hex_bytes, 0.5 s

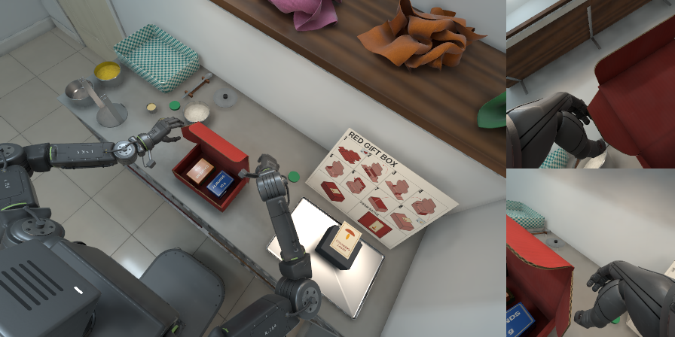R 81 768 345, -27 95 18, 41 -5 91, 42, tips 12 12 105, 18 67 105, 3 67 105, -11 67 102, -23 69 92. L -204 798 493, 60 69 42, -42 71 -57, 36, tips 13 -15 104, 18 -64 105, 3 -64 106, -10 -64 102, -23 -66 92. Base. Camera 967, 8 91 41, 100 -8 0

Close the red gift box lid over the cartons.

81D80C81E8008008007928008008008008008008008008008008008008008008008018007FE8008008008D0800800800800800800800800800800800800800800800800800800
